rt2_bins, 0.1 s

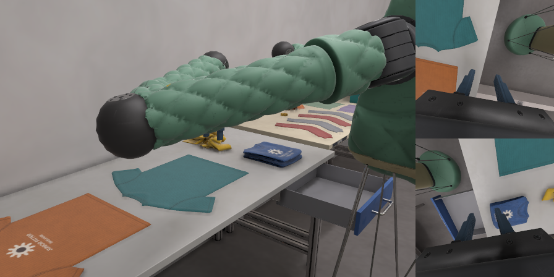R 589 -259 1113, 0 0 -100, 100 0 0, 44. L 539 231 1114, 0 0 -100, -100 0 0, 44. Base. Camera -189 1126 1473, 61 -73 -31, -77 -64 0

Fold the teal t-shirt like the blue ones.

0 127 128 128 128 128 128 152 127 128 128 128 128 128 154 141 129 128
